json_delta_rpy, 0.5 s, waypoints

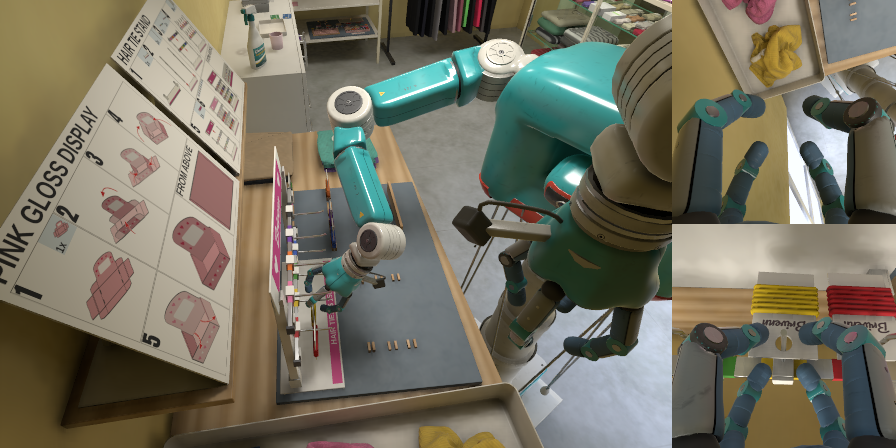R 542 -224 159, 52 -31 -80, 84 35 41, 35, tips 0 -24 123, 24 0 123, 0 24 123, -24 0 123. L 503 142 551, 0 0 -100, 0 -100 0, 42, tips 0 28 123, 28 0 123, 0 -28 123, -28 0 123. Base. Camera 750 185 861, -37 -58 -72, -82 57 -3

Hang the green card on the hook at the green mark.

{"right": {"position": {"x": -76.1, "y": -58.3, "z": 16.5}, "rotation": {"roll": 2.4, "pitch": 4.3, "yaw": 0.2}, "grip": 0.29, "thumb": {"thumb_x": 0.0, "thumb_y": -0.4, "thumb_z": 0.0}, "index": {"index_x": 0.9, "index_y": 0.0, "index_z": 0.0}, "middle": {"middle_x": 0.0, "middle_y": 0.9, "middle_z": 0.0}, "ring": {"ring_x": -0.9, "ring_y": 0.0, "ring_z": 0.0}}, "left": {"position": {"x": -0.3, "y": -0.2, "z": 0.2}, "rotation": {"roll": 0.0, "pitch": -0.1, "yaw": 0.0}, "index": {"index_x": 0.8, "index_y": 0.0, "index_z": 0.0}, "middle": {"middle_x": 0.0, "middle_y": -0.8, "middle_z": 0.0}, "ring": {"ring_x": -0.8, "ring_y": 0.0, "ring_z": 0.0}}, "base": {"forward": -0.2, "left": -0.1, "turn_left": 0.0}}
